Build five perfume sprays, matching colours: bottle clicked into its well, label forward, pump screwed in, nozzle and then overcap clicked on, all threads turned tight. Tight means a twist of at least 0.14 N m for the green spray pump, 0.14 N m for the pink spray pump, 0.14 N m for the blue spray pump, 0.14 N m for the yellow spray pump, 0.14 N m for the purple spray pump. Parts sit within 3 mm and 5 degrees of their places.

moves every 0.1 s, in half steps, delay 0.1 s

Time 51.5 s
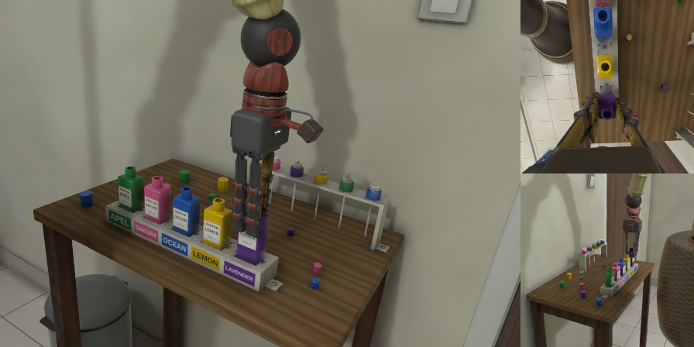C522 R505581400500600500552500585029e454422385

R488532497
R487530495
R493518497
R496502499
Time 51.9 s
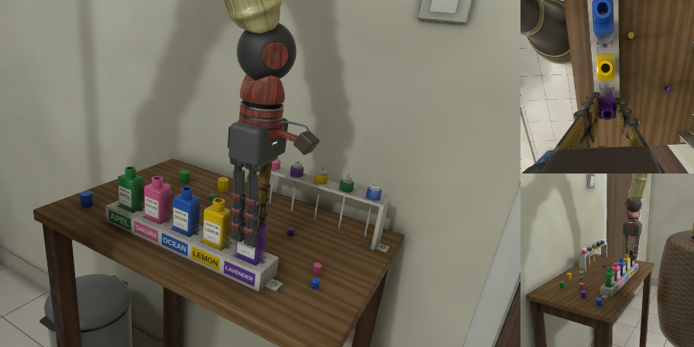C522 R505584400501600500552499585029e456425385

R498494499
R499490497
R499488497
hold
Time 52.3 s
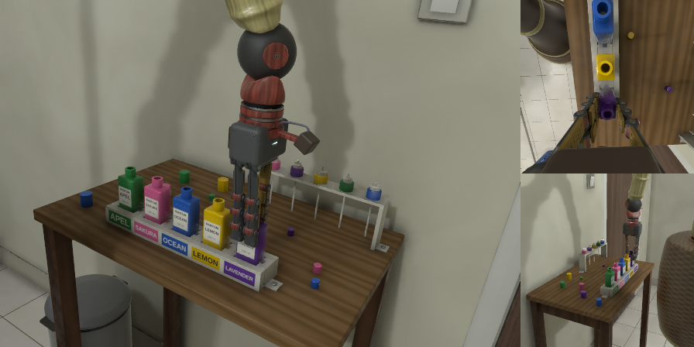C522 R505584400501600500552499585029e455424385

hold
R498488499499500502513
hold
hold
hold
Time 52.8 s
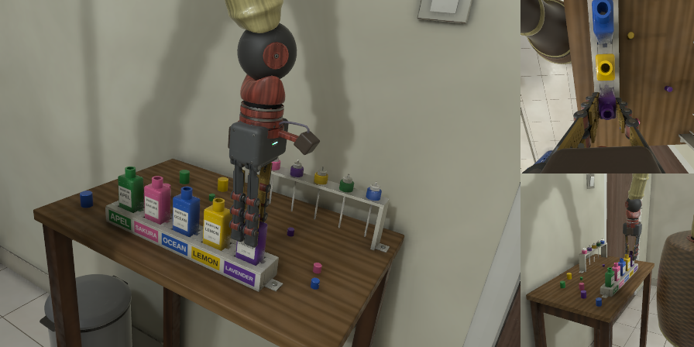C522 R505584400501600500552499585030e455424385

hold
hold
R497486501
R498464499
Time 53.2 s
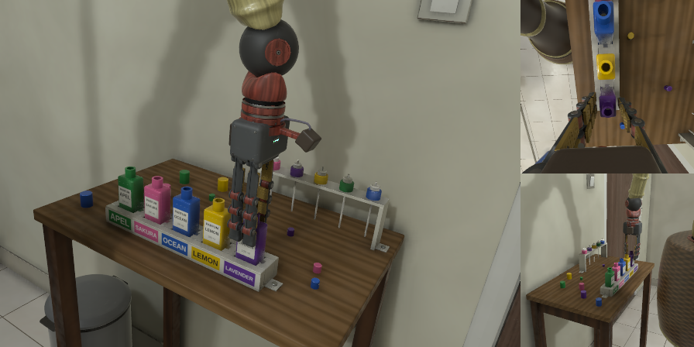C522 R505583399500600500552500585042e455423385

R500430504500500500497
R506398513
R522398537
R544432567500500500500
